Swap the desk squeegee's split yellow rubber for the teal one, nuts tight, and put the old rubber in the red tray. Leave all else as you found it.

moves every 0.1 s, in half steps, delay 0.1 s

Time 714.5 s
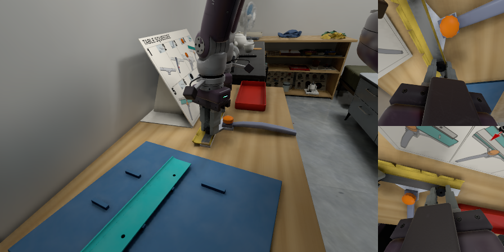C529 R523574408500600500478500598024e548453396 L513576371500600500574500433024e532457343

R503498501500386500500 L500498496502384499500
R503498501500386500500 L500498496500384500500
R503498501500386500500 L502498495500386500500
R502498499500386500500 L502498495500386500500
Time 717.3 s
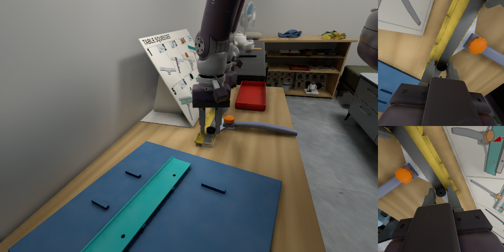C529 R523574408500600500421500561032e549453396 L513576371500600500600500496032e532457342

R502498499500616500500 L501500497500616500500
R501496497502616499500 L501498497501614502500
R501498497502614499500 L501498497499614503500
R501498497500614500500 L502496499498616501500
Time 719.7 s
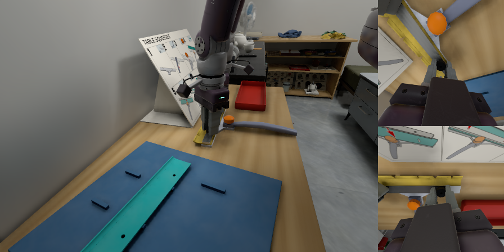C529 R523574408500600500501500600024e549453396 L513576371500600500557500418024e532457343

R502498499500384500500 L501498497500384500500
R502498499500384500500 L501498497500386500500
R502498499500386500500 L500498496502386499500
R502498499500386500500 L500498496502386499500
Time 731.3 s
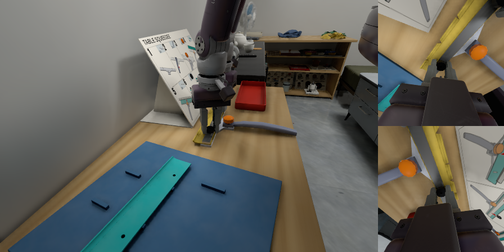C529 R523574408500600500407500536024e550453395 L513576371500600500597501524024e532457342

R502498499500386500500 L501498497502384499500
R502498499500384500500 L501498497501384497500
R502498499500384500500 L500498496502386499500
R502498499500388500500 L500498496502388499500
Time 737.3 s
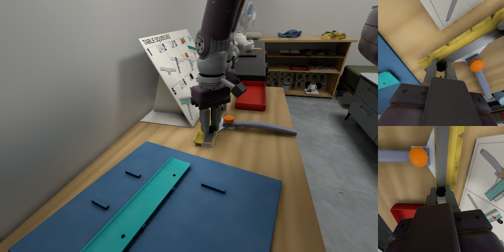C529 R523573408501600500400501499024e550453395 L513575371499600500581500558024e533457342

R502498499500386500500 L500498496502384499500
R502498499500384500500 L502498495501386497500
R502498499500412500500 L502498495501414497500
R502498499500458500500 L501498497500458500500
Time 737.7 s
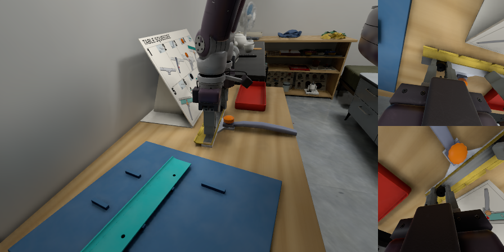C529 R523573408500600500432500426024e550453395 L513575371500600500513500599024e532457342

hold
hold
R502498499500502500514 L501498497500500500515
R502498499500500500509 L501498497500500500509
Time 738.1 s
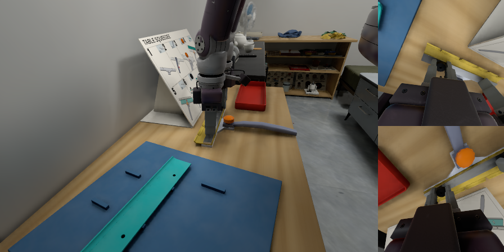C529 R523573408500600500440500420025e550453395 L513575371500600500503500600030e533457342

R501498497500500500500
hold
L501498497500502500500
R502498499500530500500 L501498497500530500500
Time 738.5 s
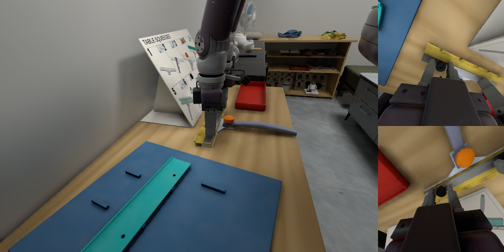C529 R523573408500600500440500420033e550453395 L513575371500600500503500600033e532457342

R502498499500574500500 L501498497500574500500
R501498497502604499500 L501498497500604500500
R501498497502614499500 L501498497500614500500
R501498497502616499500 L502498499501616502500
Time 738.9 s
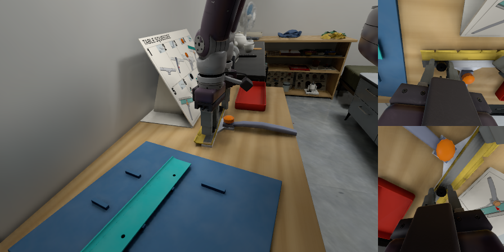C529 R523573408500600500407500464033e550453395 L513575370500600500555500583033e532457342

R502498499500616500500 L502498499499616503500
R501498497500614500500 L502498499498614501500
R501498497500614500500 L499500498498614501500
R501498497502614499500 L499500498500614500500
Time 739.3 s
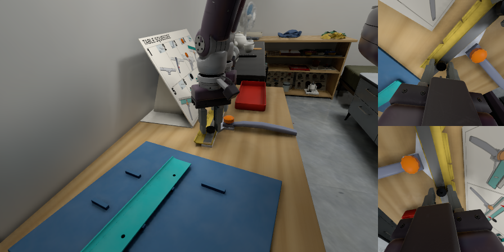C529 R523573408500600500411500545033e550453395 L513575371500600500599500515033e533457342

R502498499502616499500 L501498497500614500500
R501496497500616500500 L501496497501616502500
R501496497500614500500 L501498497501616502500
R502498499500614500500 L502498499499616503500
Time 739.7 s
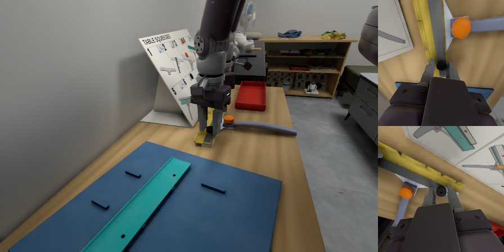C529 R523573408500600500474500597033e550453395 L513575371500600500577500436033e532457341

R500498500502616499500 L502498499498614501500
R499498498502616499500 L501498497500614500500
R501498497500614500500 L501500497500614500500
R501498497500614500500 L501498497501616502500
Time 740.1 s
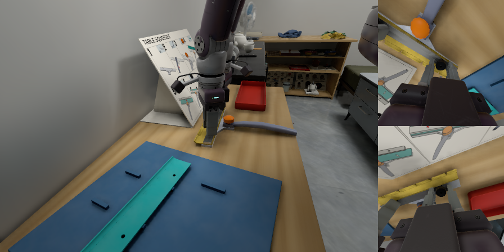C529 R523573408500600500554500584033e550453395 L513575371500600500505500400033e532457342

R502498499500614500500 L502498499501616502500
R501498497501586502500 L501498497501586502500
R501498497501542502500 L501498497500540500500
R501498497
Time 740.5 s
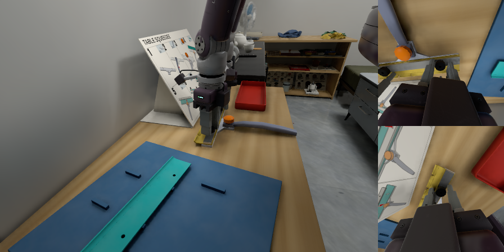C529 R523573408500600500595500530033e550453395 L513575370500600500439500420033e532457341

R502498499500500500487 L499498498500500500487
hold
hold
hold
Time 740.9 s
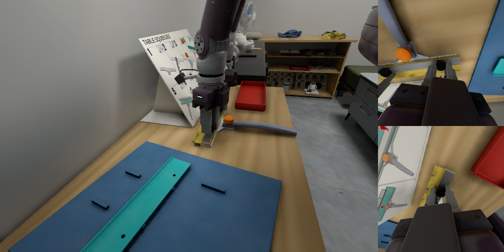C529 R523573408500600500596500529024e550453395 L512575371500600500438500421024e532457341

R500498500500498500494
R500498500500470500500 L503498497500470500495
R500498500500426500500 L503498497500424500500
R502498499500396500500 L501498497500394500500
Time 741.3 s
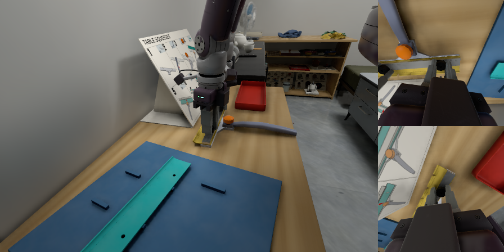C529 R523573408500600499591500542024e550453395 L513575371500600500451500413024e532457341

R502498499500384500500 L501498497500386500500
R502498499500384500500 L501498497502386499500
R502498499500384500500 L501498497502386499500
R502498499500384500500 L501498497502386499500
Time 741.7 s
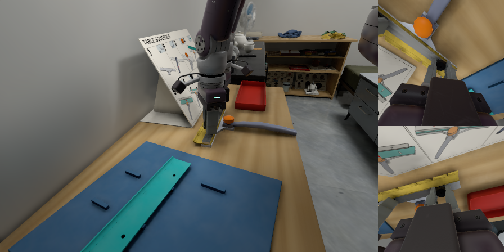C529 R523573408500600500531500595024e550453395 L513575371499600500531500405024e533457342

R502498499500384500500 L501498497502384499500
R502498499500384500500 L500498496502384499500
R502498499498382501500 L500498496502384499500
R502498499498382501500 L501498497501386497500
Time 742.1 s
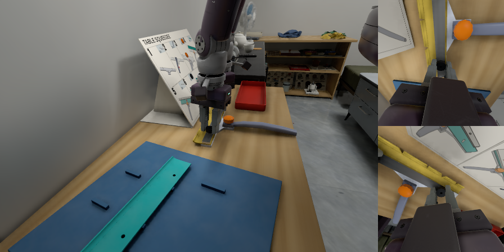C529 R523573408500600500450500587024e550453395 L513575371499600500591501459024e533457341

R502498499500384500500 L501498497499386498500
R502498499500384500500 L501498497500384500500
R502498499501384502500 L500498496502384499500
R502498499501386502500 L500498496502386499500
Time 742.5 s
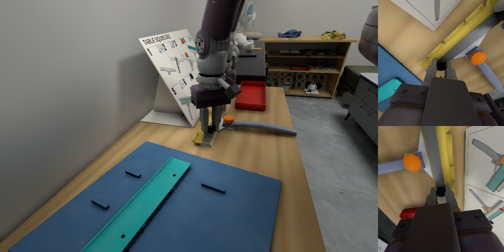C529 R523573408500600500402500520024e550453395 L513575371499600500591501541024e533457342

R502498499500386500500 L500498496501386497500
R502498499500384500500 L501498497501384497500
R502498499500386500500 L501498497502384499500
R502498499500414500500 L501498497502414499500
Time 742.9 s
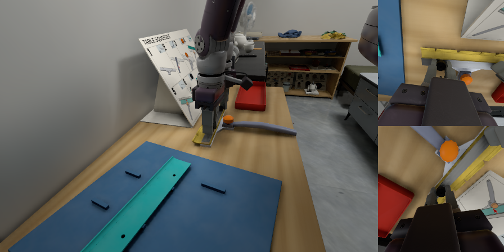C529 R523573408500600500420500440024e550453395 L513575371500600500531500595024e533457341

R502498499500458500500 L503498497502460499500
hold
hold
R502498499500502500515 L500498496500500500515
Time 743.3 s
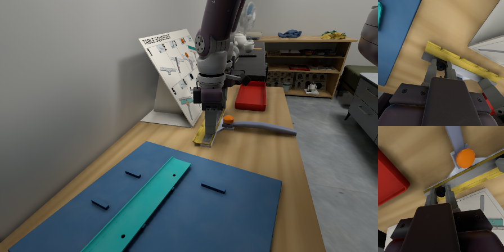C529 R523573408500600500440500420024e550453395 L513575371500600500503500600024e533457341

R502498499500502500509 L500498496500500500509
hold
hold
hold
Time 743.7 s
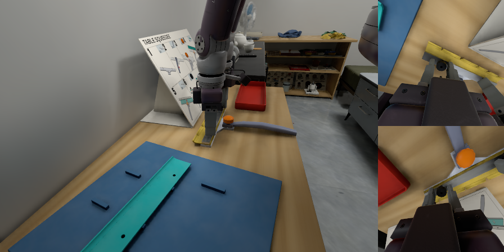C529 R523573408500600500440500420033e550453395 L513575370500600500503500600033e533457341

R501498497500528500500 L502498499500530500500
R501498497502574499500 L502498499500574500500
R502498499502606499500 L502500499500604500500
R500498500501614502500 L499500498500614500500
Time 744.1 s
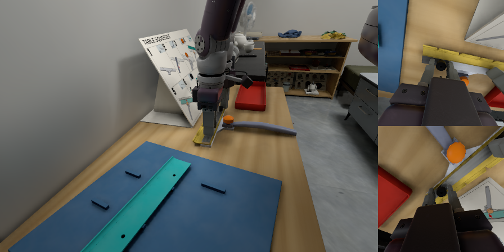C529 R523573408500600500416500445033e550453395 L513575371500600500537500593033e533457341

R499498498501614502500 L499498498499616503500
R501498497502614499500 L501498497499616503500
R501498497502616499500 L503498497498614501500
R501498497500616500500 L501498497500614500500
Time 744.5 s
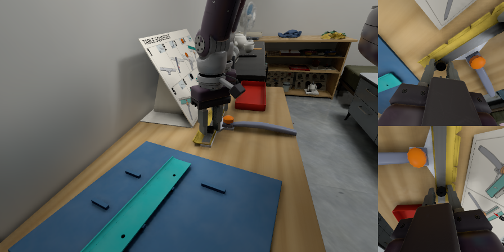C529 R523573408500600500401500515033e550453395 L513575371499600500590501544033e533457341

R501498497500614500500e503502501 L500498500500614500500e493498505
R502496499500614500500 L502498499498616501500
R502498499500614500500 L502498499499616503500
R502498499500616500500 L501498497501614502500
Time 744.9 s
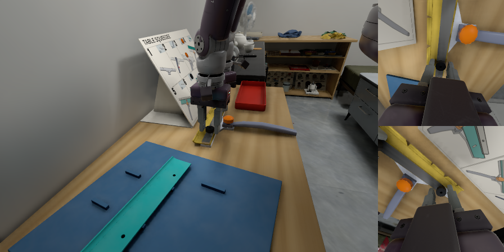C529 R523573408500600500454500589033e550453395 L513575371500600499589500454033e532457342

R501498497502616499500 L501498497500614500500
R501498497502616499500 L501498497500616500500
R501498497500614500500 L499498498501614502500
R499498498500614500500 L499498498501614502500
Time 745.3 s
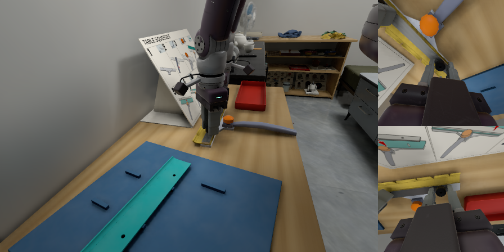C529 R523573408500600500536500593033e550453395 L513575371500600500525500403033e532457342

R500498500500614500500 L502498499499616503500
R502498499500614500500 L502498499498616501500
R501496497501586502500 L501498497500586500500
R501498497500542500500 L501498497500540500500
